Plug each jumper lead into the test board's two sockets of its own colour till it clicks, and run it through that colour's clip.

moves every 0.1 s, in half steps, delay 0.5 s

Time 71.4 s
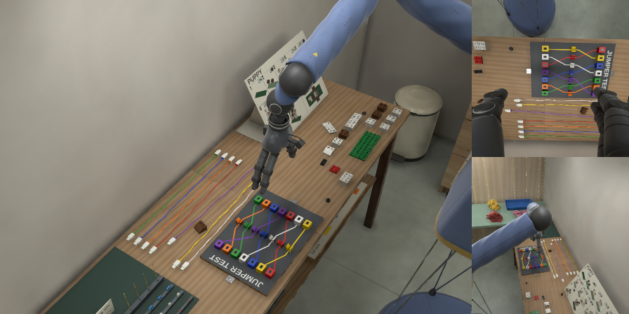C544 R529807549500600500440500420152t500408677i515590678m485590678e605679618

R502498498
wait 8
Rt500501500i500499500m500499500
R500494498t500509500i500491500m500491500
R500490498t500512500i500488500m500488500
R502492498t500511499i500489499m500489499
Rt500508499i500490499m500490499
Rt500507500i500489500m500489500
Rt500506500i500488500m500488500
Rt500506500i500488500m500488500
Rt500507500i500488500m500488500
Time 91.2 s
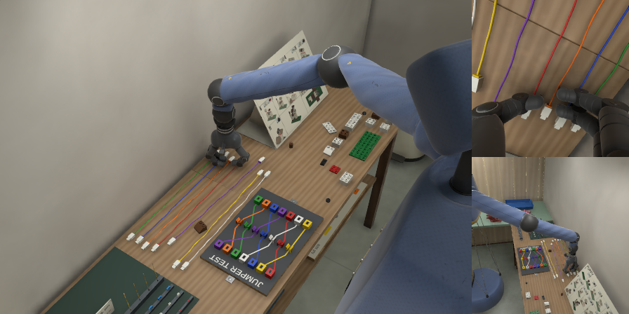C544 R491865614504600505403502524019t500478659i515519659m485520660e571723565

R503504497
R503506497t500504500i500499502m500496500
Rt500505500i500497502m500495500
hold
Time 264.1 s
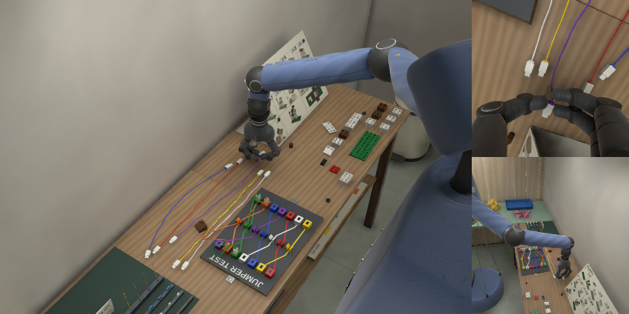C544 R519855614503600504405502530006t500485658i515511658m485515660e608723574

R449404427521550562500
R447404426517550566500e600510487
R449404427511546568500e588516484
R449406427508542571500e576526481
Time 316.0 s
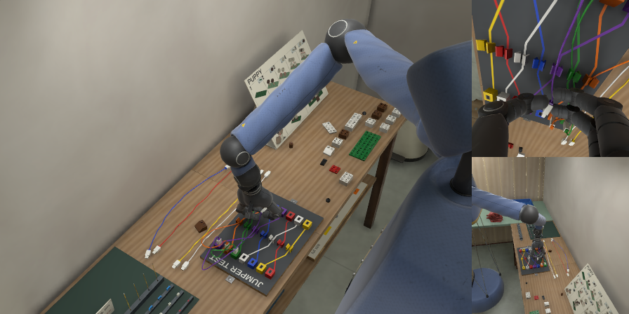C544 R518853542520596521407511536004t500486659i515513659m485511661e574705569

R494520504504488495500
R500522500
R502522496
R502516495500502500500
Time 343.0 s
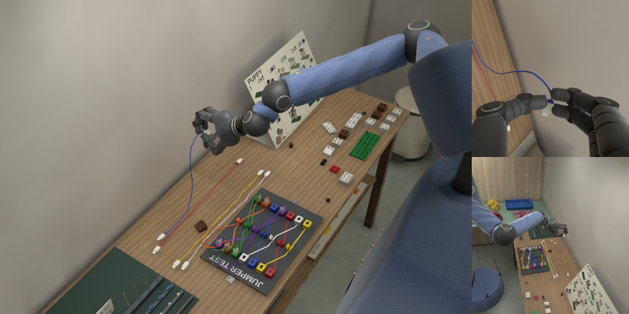C544 R470790571435554553475418552005t500484659i515509659m485513661e628714576

R501500452501502518500t500502499m500496498
R502500455501502518500
R505500454502504516500e460538491
R507502450500504515500e462566483
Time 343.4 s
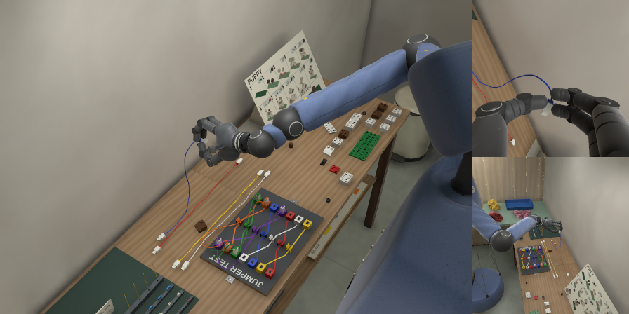C544 R469787559429543556491416553005t500484659i515510659m485513662e629723575

R512508448500504515500e465584476
R514508449499504517500e461588470
R513510447499504517500e455584467
R510508452500504515500e459572469
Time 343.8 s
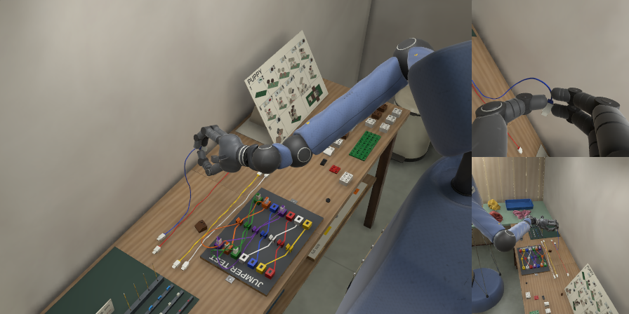C544 R470786550426535557502416554006t500483659i515510660m485513662e622727574

R509508460500504511500e469562471
R507506464500504509500e479556473
R509506465500504509500e497568468
R509506465500504511500e520584461
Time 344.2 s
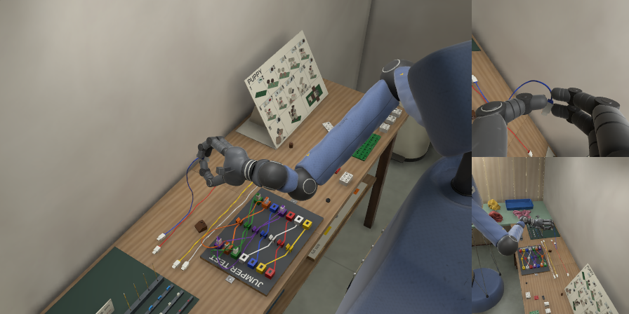C544 R473787539424528558513418556006t500483659i515510660m485513662e615743569

R508506466500502511500e534590452
R509504465500502509500e537586451
R509504465499502508500e533578451
R511504457497502512500e534580443
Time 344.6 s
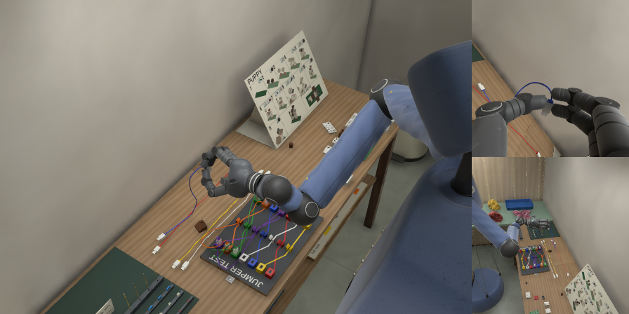C544 R475788532423524559519420557006t500483659i515510660m485513662e611756563

R515508447497502516500e538586434
R519510443496502518500e538584429
R519510443497502516500e535574430
R529526440494502519500e543566432
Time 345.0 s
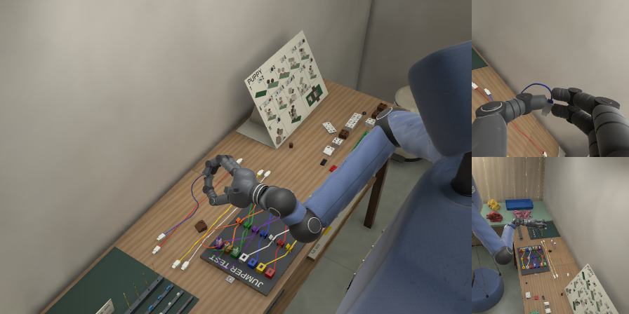C544 R477790526423520560525423558006t500483659i515510660m485513662e617775552

R545552433487502525500e559560432
R560578439482502527500
R565592457481502522500
R566600470480502520500e568508475
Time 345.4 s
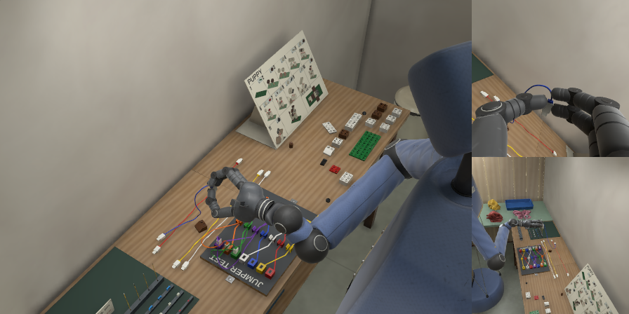C544 R481792515422514561534428561006t500483659i515510660m485513662e624793537

R565602476479502519500e561504481
R563600477477502516500e557504479
R563598477478502514500e554504476
R550586481484502512500e553508469
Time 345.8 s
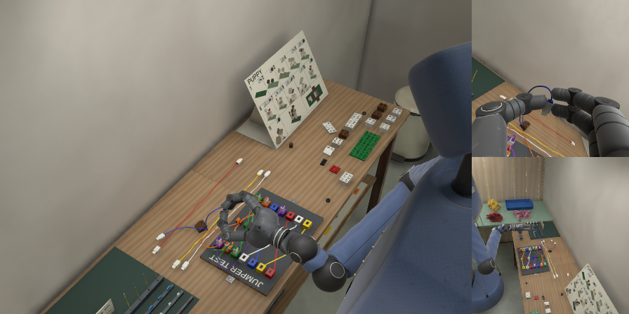C544 R493807504421508561547443568006t500483659i515510660m485513662e637803524

R527570488490502507500e553518455
R509546495497500503500e542516460
R503520497
hold
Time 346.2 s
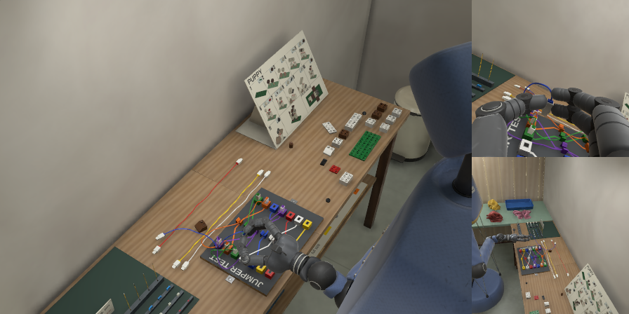C544 R506829499421508561554462575006t500483659i515510660m485513662e650805519

hold
hold
R499504497t500506497i500497498m500493497e508502492
R498512499t500512493i500492496m500488494e514506484
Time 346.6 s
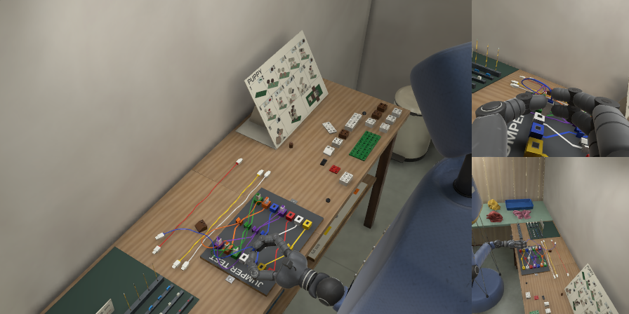C544 R510840498421507561556467576006t500483659i515510660m485513662e658808511

R498518499t500518488i500487492m500482490e515508480
R499522497t500520486i500487492m500480488e515508480
R499524497t500520486m500479487e513506480
R499524497t500520486i500495497m500478487e513506481
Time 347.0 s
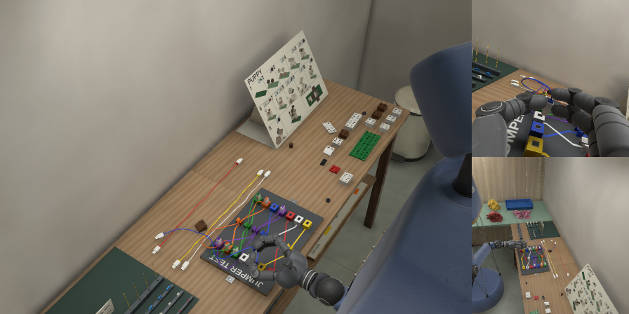C544 R510840498421507561556467576005t500484659i515510660m485513662e658808511

R501512498i500496498m500477487
hold
hold
hold
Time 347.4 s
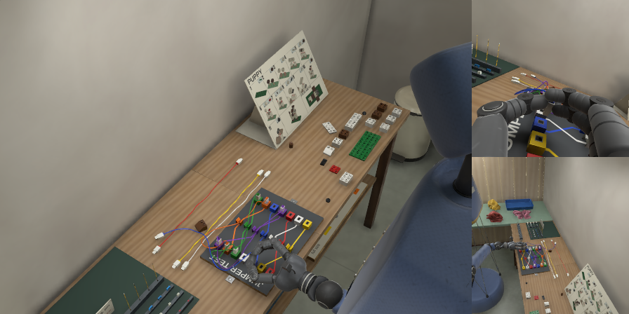C544 R510845498421507561556467576000t500486659i515499654m485514663e661810506

hold
R498502499498498499500e510498498
R496506498496498498500e517496497
R498504499497498497500e513496499
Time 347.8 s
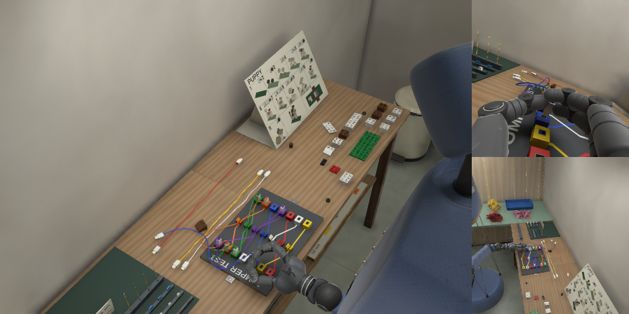C544 R510847498421507561556467576000t500486659i515499654m485514663e662811504

hold
hold
hold
hold
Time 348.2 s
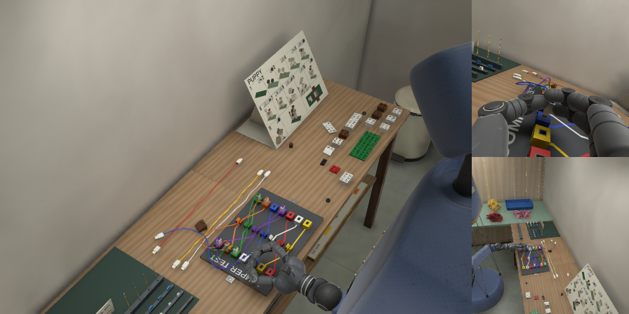C544 R509848498421509560555468577000t500486659i515499654m485514663e663811504

R501500498e509500495
R501502498e515502487
R499502497e516502483
R498502499e514502484
R497502501
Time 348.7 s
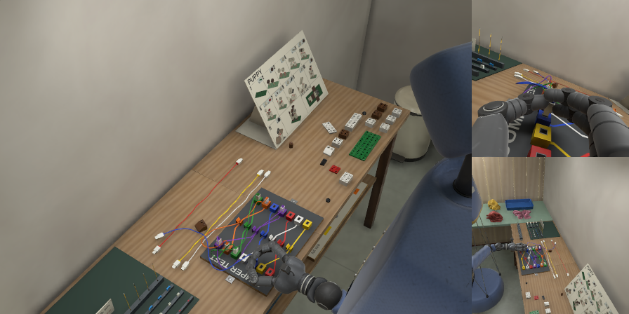C544 R509849498420510560554468578000t500486659i515499654m485514663e664811504

R498502499
R499502497t500520486i500495497m500475485
R501504498
R501504498
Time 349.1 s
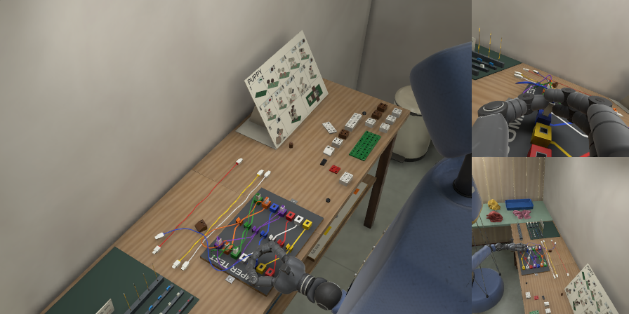C544 R509849499420510560554468578000t500486659i515499654m485514663e666811500

R501504498
hold
hold
hold
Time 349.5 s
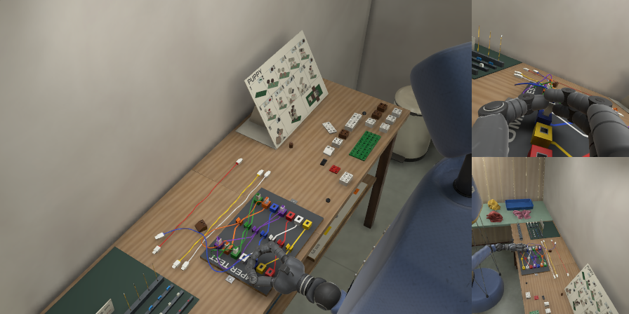C544 R509850499420510560554468578000t500487659i515499654m485515663e666812500

R503506497
R504510495
R504514495500500500500
R503514497
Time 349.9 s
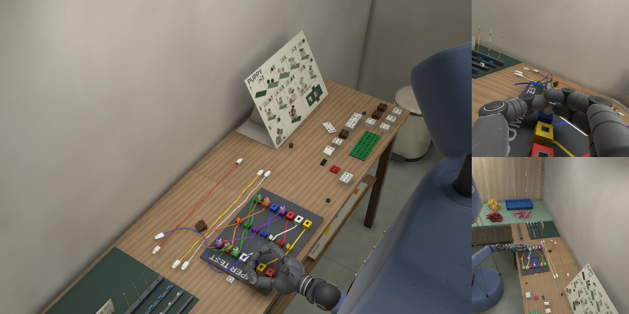C544 R509851499420510560554468578000t500487659i515499655m485515663e666812499

hold
hold
R501504498
R502498496t500515491i500496498m500479489
Rt500505497i500499499m500492497
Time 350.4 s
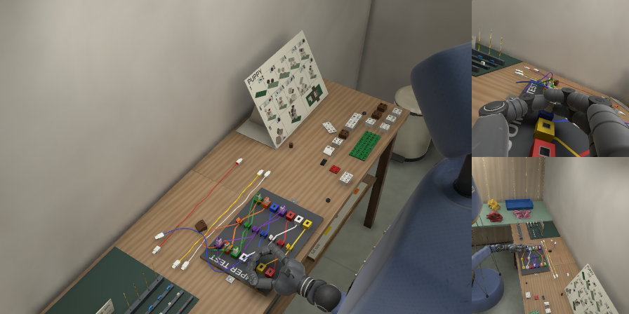C544 R509852498420510560554468578000t500487659i515499655m485515664e666812499

Rt500499500i500501500m500501500
Rt500498500i500502500m500502500
Rt500496500i500503500m500504500
R499498497t500495499i500505500m500504499
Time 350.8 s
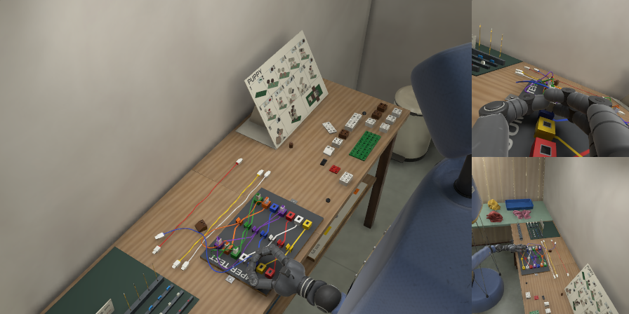C544 R509852498420510560554468578000t500487659i515499655m485515664e666812499

Rt500494500i500514503m500505498
Rt500496499i500514504m500502497
Ri500512504m500500497
Rm500498498
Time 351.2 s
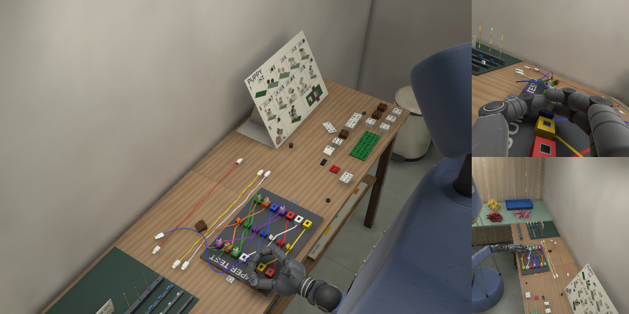C544 R509852498420510560554468578001t500485660i515501655m485517664e667812499

hold
Ri500502501
hold
hold
